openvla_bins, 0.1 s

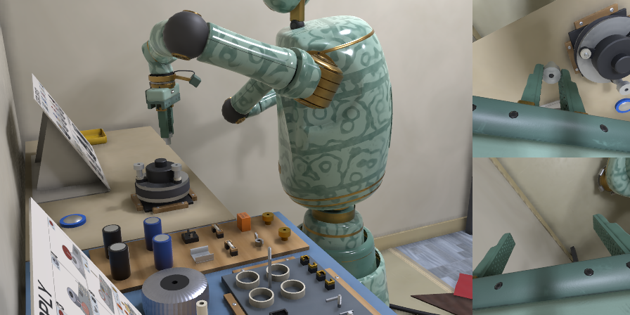R 249 -76 1981, 5 94 33, 0 33 -94, 110. L -182 -68 1346, 4 95 31, -25 31 -92, 23. Base. Camera 1328, -3 -95 -32

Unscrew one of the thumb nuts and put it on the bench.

128 128 128 128 128 128 255 128 134 144 129 163 140 0 128 128 128
